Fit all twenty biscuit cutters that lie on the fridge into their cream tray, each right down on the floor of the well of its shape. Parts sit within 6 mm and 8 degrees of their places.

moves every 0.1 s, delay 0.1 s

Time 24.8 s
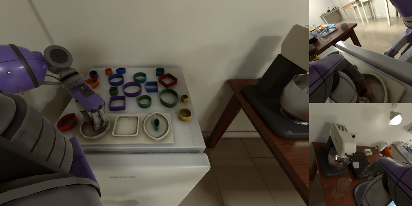C545 R602492250500600500576500565096t515488623i521606624m504606625r487607622e597497184 L446592318493598484410500543023t515472624i524434626m506434625r490458556e387533282 E550545

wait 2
Lt500496499i500503499m500502499
L500499500t500499500i500500501m500501500
Lt500501500i500499500m500499500
Lt500501500i500498500m500498500
L500498500t500502500i500498500m500498500
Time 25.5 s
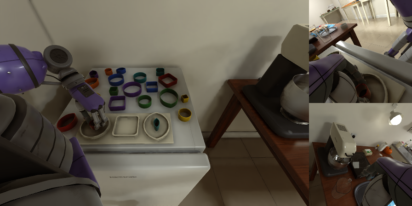C545 R602492250500600500576500565096t515488623i521606624m504606625r487607622e597497184 L446591318493598484410500543027t515474625i524433626m506432625r490458556e387533281 E550545

L500494500t500503500i500497500m500497500
L500487500t500507500i500493500m500493500r500501504
L500482501500499500500m500495500r500501505e500500499
L500484506500496500500m500497500r500501505e500501500
L501489513501492500500r500501506e500501501
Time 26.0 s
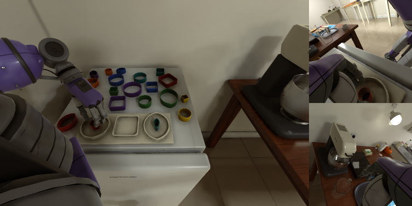C545 R602493250500600500576500565096t515488623i521606624m504606625r487607622e597498183 L446586320493599484409500541040t515481625i524425626m506426625r490459561e387534281 E550545

L501494523501486500500
L501496534501480499500
L502498544502473499500r500500501
L503500551503468500500r500500501
L503500555504465501500e503501510
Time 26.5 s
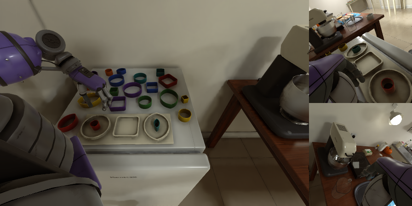C545 R602493250500600500576500565096t515488623i521606624m504606625r487607622e597498183 L448584339500599485400500501041t515481625i524425626m506425625r490460566e389533285 E550545

L503500555504465501500
L502500556504465501500
L503500555504465501500
L503500555504465501500
L503500556504465502500
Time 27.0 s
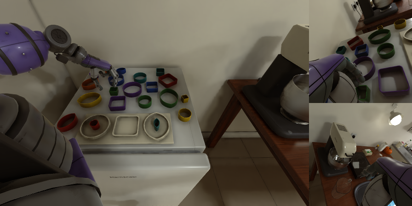C545 R602493250500600500576500565096t515488623i521606624m504606625r487607622e597497183 L449583368505600492419499441041t515481625i524425626m506425625r490460566e392530295 E550545

L504500556503465503500e515491529
L504500555503465503500e518494531
L504500556503465503500e522497534
L504500555503465503500
L504502549503469503500
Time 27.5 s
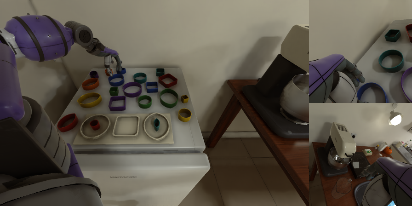C545 R602493250500600500576500565096t515488623i521606624m504606625r487607622e597498183 L451584397503600498469499405041t515481625i524425626m506425625r490460566e403527312 E550545

L504506544502472503500
L502510534501478503500
L501511523501485503500
L500507511501493502500
L500503503
